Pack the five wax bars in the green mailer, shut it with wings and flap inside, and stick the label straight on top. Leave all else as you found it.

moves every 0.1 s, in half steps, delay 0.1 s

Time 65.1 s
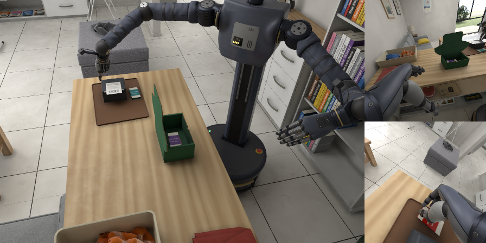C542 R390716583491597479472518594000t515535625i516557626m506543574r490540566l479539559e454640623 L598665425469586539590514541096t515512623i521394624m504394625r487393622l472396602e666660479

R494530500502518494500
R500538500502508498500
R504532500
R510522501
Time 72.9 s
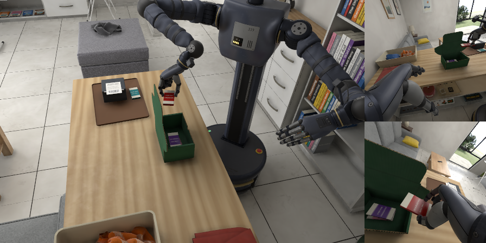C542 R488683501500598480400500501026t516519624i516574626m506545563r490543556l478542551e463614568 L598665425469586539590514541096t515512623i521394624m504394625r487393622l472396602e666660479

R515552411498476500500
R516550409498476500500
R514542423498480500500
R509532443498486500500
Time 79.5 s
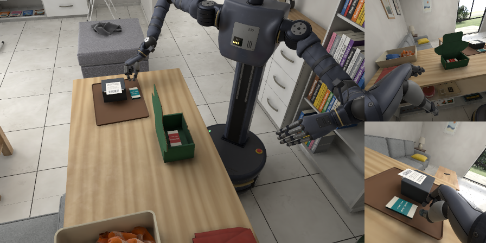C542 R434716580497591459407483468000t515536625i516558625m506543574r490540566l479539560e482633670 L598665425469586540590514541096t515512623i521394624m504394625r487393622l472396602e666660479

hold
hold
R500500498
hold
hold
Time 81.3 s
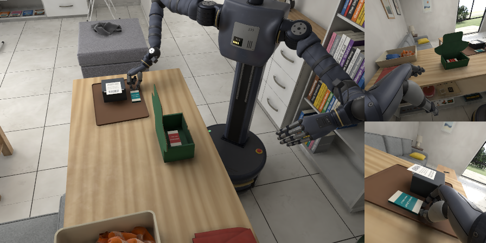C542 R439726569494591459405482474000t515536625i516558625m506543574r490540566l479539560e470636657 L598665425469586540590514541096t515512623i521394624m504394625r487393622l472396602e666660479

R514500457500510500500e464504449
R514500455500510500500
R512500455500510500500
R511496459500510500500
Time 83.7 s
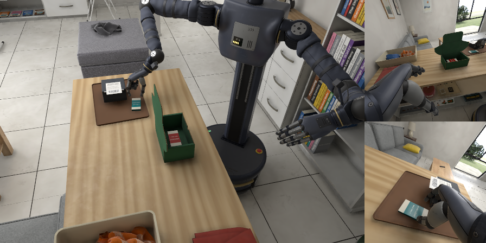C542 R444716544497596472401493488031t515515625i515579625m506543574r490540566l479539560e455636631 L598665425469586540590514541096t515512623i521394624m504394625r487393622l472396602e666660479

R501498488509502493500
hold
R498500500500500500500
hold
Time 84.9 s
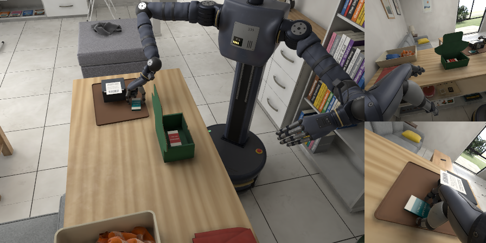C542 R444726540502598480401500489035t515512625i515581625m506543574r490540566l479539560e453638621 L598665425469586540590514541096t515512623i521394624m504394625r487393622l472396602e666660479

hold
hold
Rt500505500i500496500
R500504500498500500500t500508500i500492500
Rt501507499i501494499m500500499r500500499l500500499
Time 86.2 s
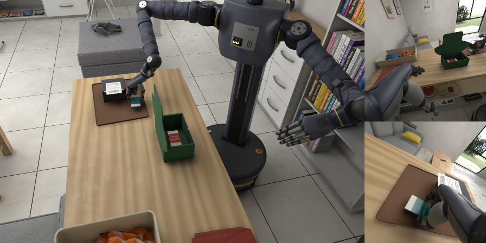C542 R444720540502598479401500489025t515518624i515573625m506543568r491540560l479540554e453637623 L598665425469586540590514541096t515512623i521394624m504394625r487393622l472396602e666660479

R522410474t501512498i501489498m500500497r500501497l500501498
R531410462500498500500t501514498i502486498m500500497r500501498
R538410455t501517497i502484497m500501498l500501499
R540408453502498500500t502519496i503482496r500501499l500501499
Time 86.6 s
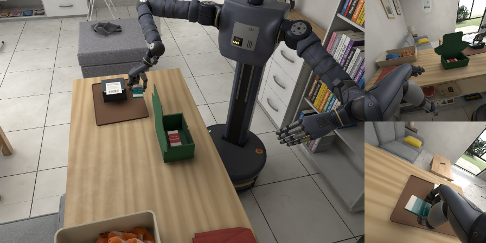C542 R450700534502598479401500488025t515518624i515574625m507544564r490541557l479541552e453633624 L598665425469586540590514541096t515512623i521394624m504394625r487393622l472396602e666660479

R542410453502496500500t501516497i502484497m500501499e492464453
R546414454t501519496i502482496r500502499e494458447
R558426453t501516497i501484497
R572444450t501510498i501490498
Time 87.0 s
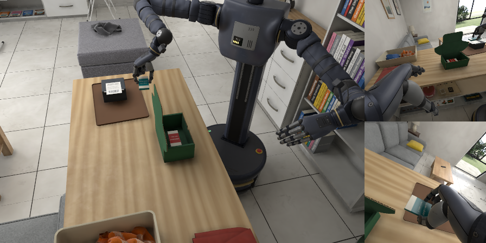C542 R460681524502598479401499487026t515519624i515574625m506545563r490542556l478542551e452626613 L598665425469586539590514541096t515512623i521394624m504394625r487393622l472396602e666659479

R586464451
R592480451500502500500t502513498i502488498e515474395
R591496445t501512498i501489498e523478388
R581512436t501515498i501487498e527490392
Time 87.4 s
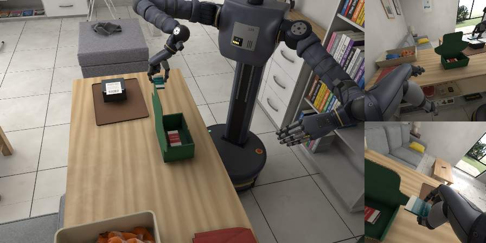C542 R479674513502598479401499487026t515518624i515574625m506545563r490543556l478542551e453620593 L598665425469586539590514541096t515512623i521394624m504394625r487393622l472396602e666660479

R560532425500496498500t501517497i502484497e530506402
R539548415500492498500t501519496i502482496e531520414
R523558414500492500500t502521496i503479495e530526426
R515562415498492500500t502523495i503477494
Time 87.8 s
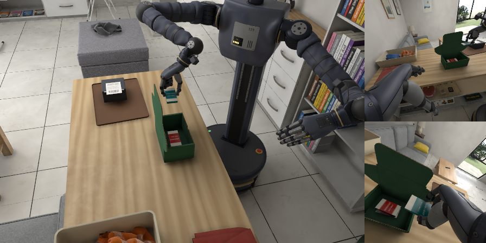C542 R491682496503598480401500484026t515519624i515574625m506545563r490543556l478542551e460621570 L598665425469586539590514541096t515512623i521394624m504394625r487393622l472396602e666660479

R513562413498490500500
R511562415500490500500
R508556422500492500500
R505546436498494500500
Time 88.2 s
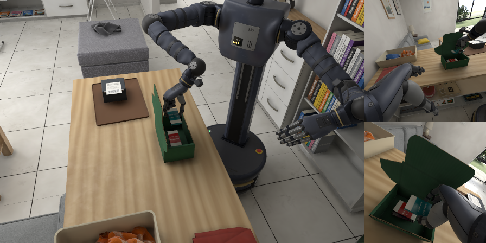C542 R494695477505598481402500478025t515519624i516574625m506545563r490543556l478542551e468628556 L598665425469586539590514541096t515512623i521394624m504394625r487393622l472396602e666660479

R501526464
R499508490
Rt502519496i502480495e500494500
Rt501512498i501487498
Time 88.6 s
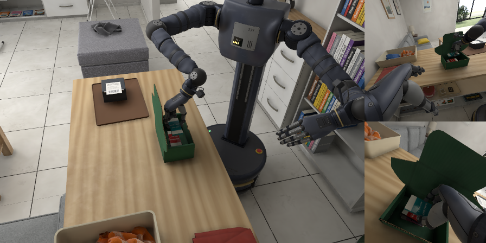C542 R495700470505598480403500476025t515519624i516574625m506545563r490543556l478542551e473633550 L598665425469586540590514541096t515512623i521394624m504394625r487393622l472396602e666660479

Rt501509498i501490498
R498504500
R498518500
R498536502t501513498i501488498
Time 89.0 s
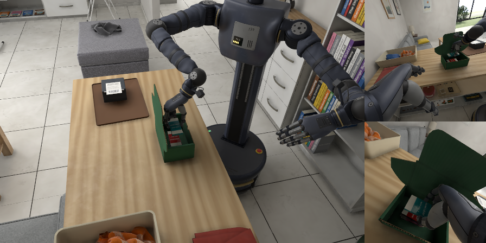C542 R495701470505598480403500476027t515518624i516574625m506545563r490543556l478542551e473632550 L598665425469586540590514541096t515512623i521394624m504394625r487393622l472396602e666659479

R500554502t501516497i501486497
R500564502t501518497i501483496
R500550500t502520496i502481495e506520495
R500526500t502523495i503479495e504510496
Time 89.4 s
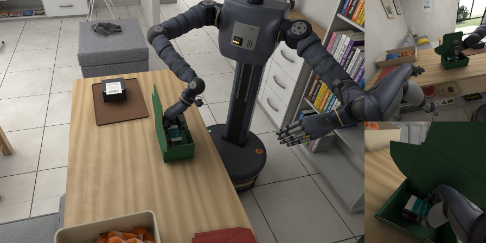C542 R495713470505598480403500476026t515518624i515574625m506545563r490543556l478542551e474639549 L598665425469586540590514541096t515512623i521394624m504394625r487393622l472396602e666659479

R500508500t502524495i503478495e502506498
R500502502
Rt502523495
Rt501519496i502480495
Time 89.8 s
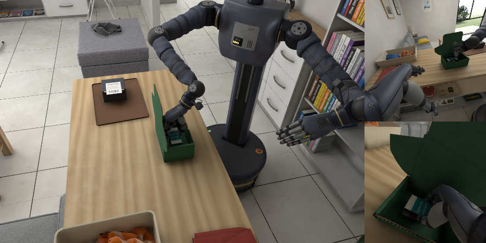C542 R495715470505598480403500476025t515519624i515574625m506545563r490543556l478542551e475640549 L598665425469586540590514541096t515512623i521394624m504394625r487393622l472396602e666660479

Rt501511498i502488498
Rt500504500i501496500
Rt500499500i500501500
Rt500499500i500502500
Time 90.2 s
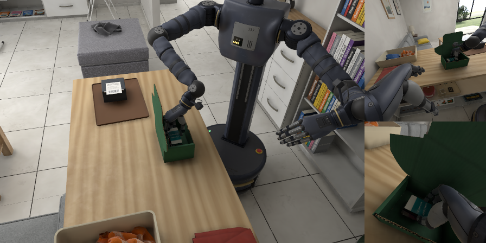C542 R495715470505598480403500476027t515518624i515575626m506545563r490543556l478542551e475640549 L598665425469586540590514541096t515512623i521394624m504394625r487393622l472396602e666660479

Rt500498500i500503500
Rt500496500i500504500
Rt500491500i500508500m500499505r500498504l500500503
Rm500499506r500499504l500499503
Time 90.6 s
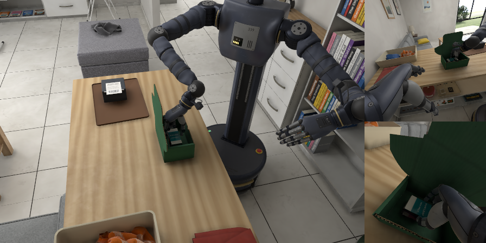C542 R495715470505598480403500476033t515514625i515579626m506545563r490543556l478542551e475640549 L598665425469586540590514541096t515512623i521394624m504394625r487393622l472396602e666660479

Rm500500507r500498507l501498506
Rt500499500m500500506l500499503
R500496500m500500505r499500503l500500503
R500474500r500500502l500500502
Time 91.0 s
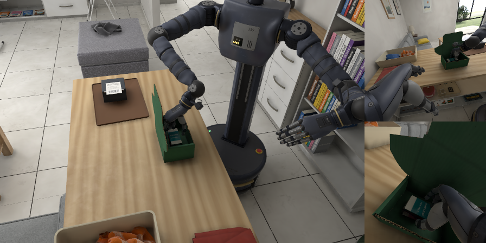C542 R495715470505598480403500476041t515508624i515585626m506544571r490540563l479540557e475640549 L598665425469586540590514541096t515512623i521394624m504394625r487393622l472396602e666660479

R500446502r500500502
R501420512m500500501e483452513
R500406526r500500501l500499501e480442522
R498410550500498500500e471448538
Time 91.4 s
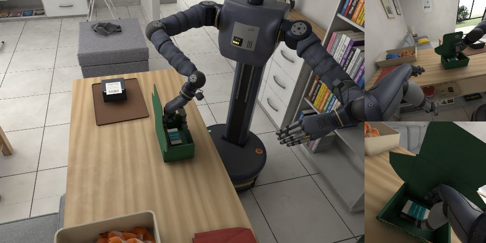C542 R495701472505598480403500476041t515508625i515585626m506544574r490540565l478540559e473634551 L598665425469586540590514541096t515512623i521394624m504394625r487393622l472396602e666660479

R498422570l501500501e461456555
R497428580e463460559
R497432584500500500500e465464563
R491434584500498500500e466464571
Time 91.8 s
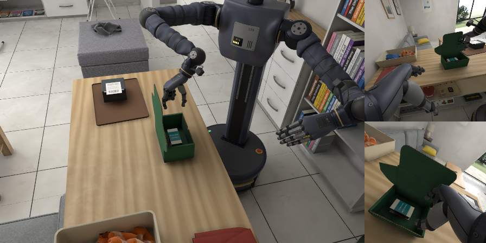C542 R494684487505598479403500475041t515508625i515585626m506544574r490540566l479539560e465624561 L598665425469586540590514541096t515512623i521394624m504394625r487393622l472396602e666660479

R479442585e467470580
R453468578e464488593
R428496568500500498500e465506604
R411518555e472520602
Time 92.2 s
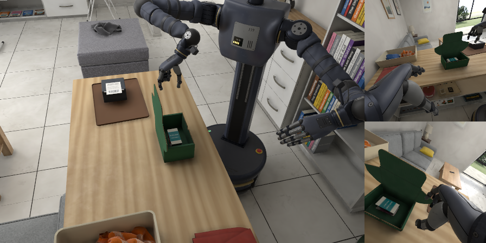C542 R487674505505598479403499474041t515508625i515585626m506544574r490540566l479539560e457618579 L598665425468586540590514541096t515512623i521394624m504394625r487393622l472396602e666660479

R406530544e480526593
R407542532e487528579
R408550522
R413562507
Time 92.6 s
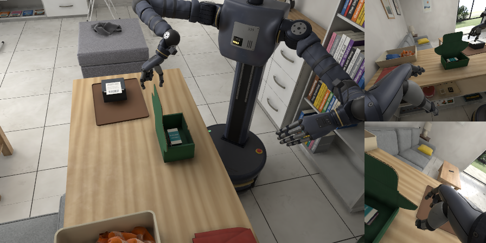C542 R467681513506598479403500474041t515508625i515585626m506544574r490540566l479539560e452623600 L598665425469586540590514541096t515512623i521394624m504394625r487393622l472396602e666660479

R420572491498498502500
R427578480
R430580476498498500500
R432580474498498500500e500522478
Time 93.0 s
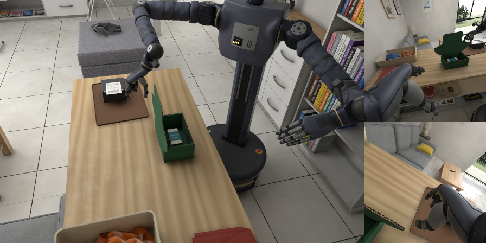C542 R451695512506598479404500473041t515508625i515585626m506544574r490540566l479539560e451630605 L598665425469586539590514541096t515512623i521394624m504394625r487393622l472396602e666660479

R434580472496498500500e501520468
R436578473
R440578475498498500500
R459568483
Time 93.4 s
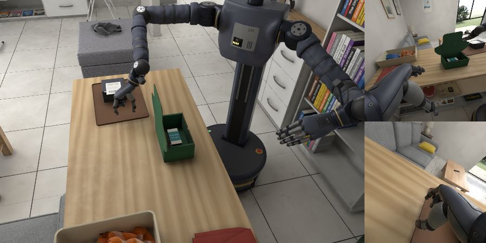C542 R435715505507597478404500471041t515508625i515585626m506544574r490540566l479539560e452636599 L598665425469586539590514541096t515512623i521394624m504394625r487393622l472396602e666660479

R483556493
R496538500498500502500
R497524508
R493512513
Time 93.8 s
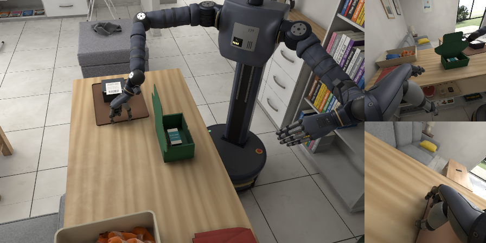C542 R430726504507597477404500470041t515508625i515585626m506544574r490540566l479539560e453642595 L598665425469586539590514541096t515512623i521394624m504394625r487393622l472396602e666660479

R486504519500504500500
R482500523
R476502528500504500500t497501500e499494518
R473502532500506500500t496501500e499494518
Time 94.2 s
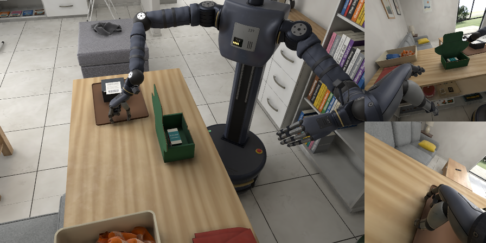C542 R428727507507597476404500471041t518508625i517584626m506544574r490540566l479539560e452642597 L598665425468586540590514541096t515512623i521394624m504394625r487393622l472396602e666660479

R475502532t495501500i498502500e499496518
R480494524502504500500i497502499
R487484517t494501499i497502499
R497464508t494501499
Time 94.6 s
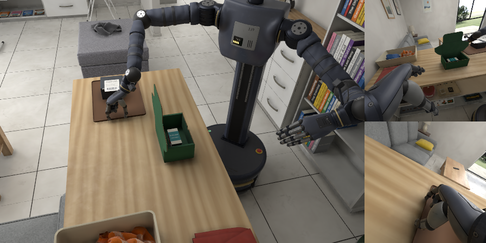C542 R424726511507597476403500474041t517508625i516584626m506544574r490540566l479539560e452641600 L598665425469586540590514541096t515512623i521394624m504394625r487393622l472396602e666659479

R510448505i498502500
R524438500t501500500i501500500
R526446502t503499500 L502500500
R518466499
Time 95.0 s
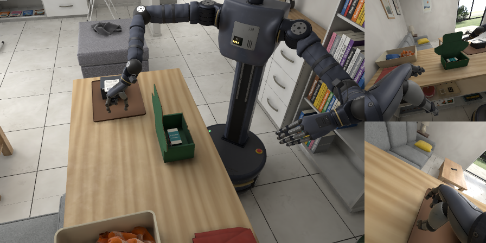C542 R427715513506597476403500475041t513509624i514586625m506544574r490540566l479539560e452638605 L597665425469586540590514540096t515512623i521394624m504394625r487393622l472396602e666659479

L502500500
R500500500
hold
R502498502
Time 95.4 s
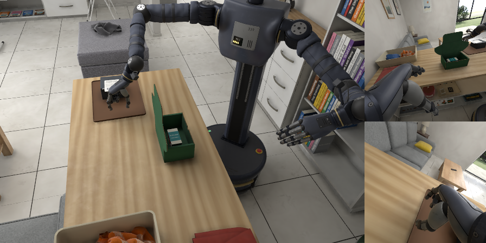C542 R428712513506597477403500475042t515508624i515586625m506544574r490540566l479539560e451636606 L598665425469586540590514541096t515512623i521394624m504394625r487393622l472396602e667659479

R512482505 L498500500
R524460506e499482514
R539436509e500476522
R549422512500502500500e502476524
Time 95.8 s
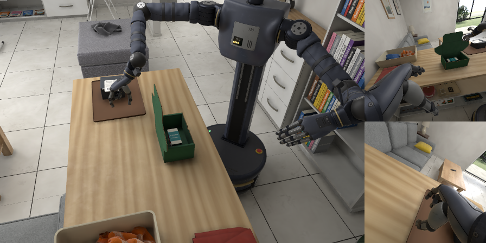C542 R431708513506597476403500475042t515508624i515586625m506544574r490540566l479539560e451634608 L598665425469586540590514541096t515512623i521394624m504394625r487393622l472396602e666660479

R543432512e502478520
R531452509
R516476503
R504492500
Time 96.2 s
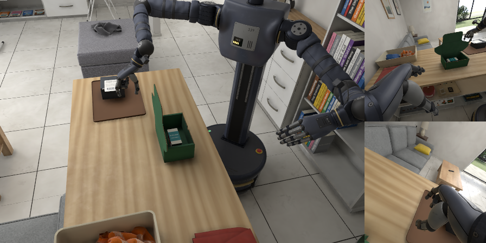C542 R440693516506597476403500476042t515508624i515586625m506544574r490540566l479539560e452630612 L598665425469586540590514541096t515512623i521394624m504394625r487393622l472396602e666660479

hold
hold
L506490523504490504500
L510478547507480507500
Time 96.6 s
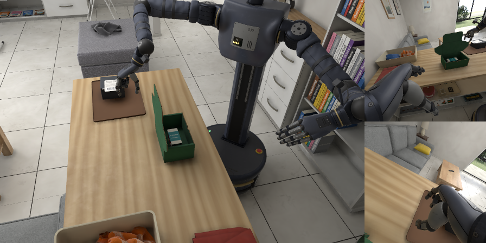C542 R440693516506597476403500476042t515508624i515586625m506544574r490540566l479539560e452630613 L598665426468586540590515541096t515512623i521394624m504394625r487393622l472396602e666660479

L517470566509472511500
L516466576509468513500
L514468573509470511500
L509472565511474509500e571476564
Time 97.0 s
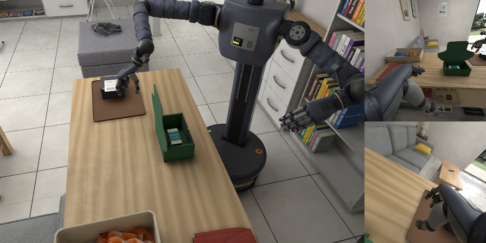C542 R441693516506597476403500475042t515508624i515586625m506544574r490540566l479539560e452630613 L600658440453581536577518561096t515512623i521394624m504394625r487393622l472396602e684660491

L507474561511476511500e544508556
L511476563509476511500e526538554
L513474565509474509500e516552553
L515474563509474509500e504552547
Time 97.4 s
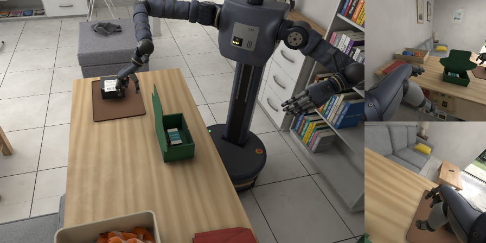C542 R440693516506597476403500475042t515508624i515586625m506544574r490540566l479539560e452630613 L601652454440574531562519576096t515512623i521394624m504394625r487393622l472396602e695660504

L512478555509476509500e501546540
L507486533506486504500
hold
hold
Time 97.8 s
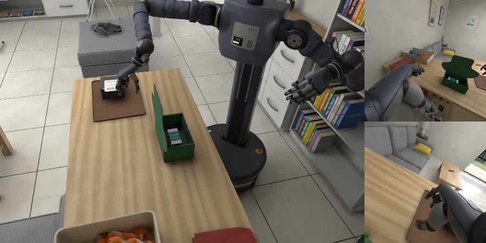C542 R440693516506597476403500475042t515508624i515586625m506544574r490540566l479539560e452630613 L603647464433570525550518585096t515512623i521394624m504394625r487393622l472396602e696670512

hold
hold
B500500498
B500500493
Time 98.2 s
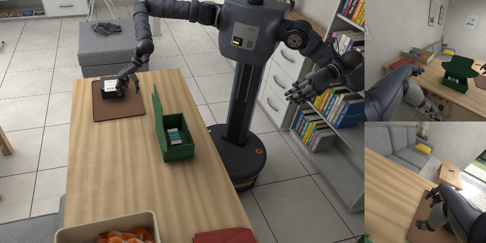C542 R440693516506597476403500475042t515508624i515586625m506544574r490540566l479539560e452630613 L603648463433570525550518585096t515512623i521394624m504394625r487393622l472396602e696669512

B500500486
B500500480
B500500475
R498500502 L498500502 B500500470
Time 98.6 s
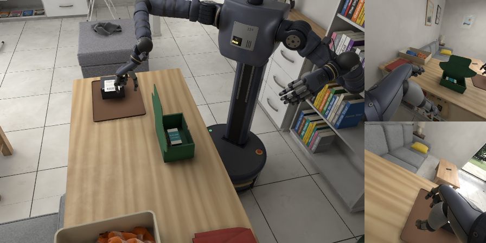C542 R437693523505597476402500480042t515508624i515586625m506544574r490540566l479539560e453630618 L597648463434570528554517582096t515512623i521394624m504394625r487393622l472396602e693669508

B500500465
R500500502 B500500460
R500500502 B500500455
L498500500 B500500449
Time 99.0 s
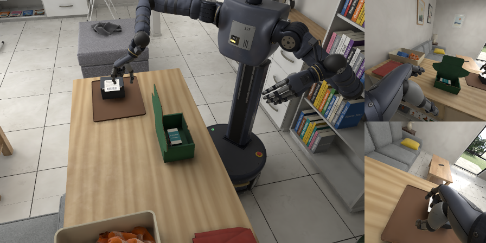C542 R431693538503597476401500489042t515508624i515586625m506544574r490540566l479539560e456630632 L585648463437570534562517577096t515512623i521394624m504394625r487393622l472396602e683669498

B500500445
R500500502 B500500441
B500500438
B500500434
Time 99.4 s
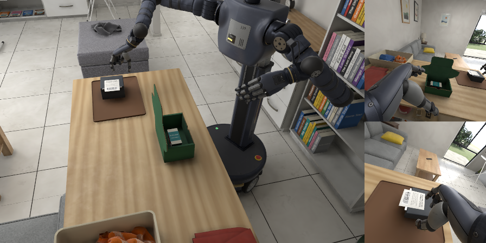C542 R424693570498597476400500508042t515508624i515586625m506544574r490540566l479539560e465630654 L560648467445570546575517564096t515512623i521394624m504394625r487393622l472396602e666669484

B500500430
B500500426
R500500502 B500500424
L500500502 B500500422
